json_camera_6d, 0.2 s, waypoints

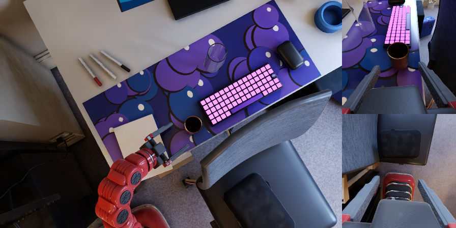R 274 362 821, 0 12 99, 49 87 -10, 80. L 21 75 1049, 63 -40 67, 60 80 -9, 80. Camera 1887, -1 -12 -99
{"right": {"position": [0.274, 0.362, 0.821], "rotation": [0.873, -0.485, 0.054, 0.488, 0.867, -0.105], "gripper": 0.080}, "left": {"position": [0.021, 0.075, 1.049], "rotation": [0.493, -0.457, -0.740, 0.600, 0.795, -0.092], "gripper": 0.080}}

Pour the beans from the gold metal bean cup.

{"right": {"position": [0.274, 0.364, 0.830], "rotation": [0.873, -0.485, 0.054, 0.488, 0.867, -0.105], "gripper": 0.080}, "left": {"position": [0.032, 0.070, 1.068], "rotation": [0.494, -0.457, -0.740, 0.600, 0.795, -0.091], "gripper": 0.080}}
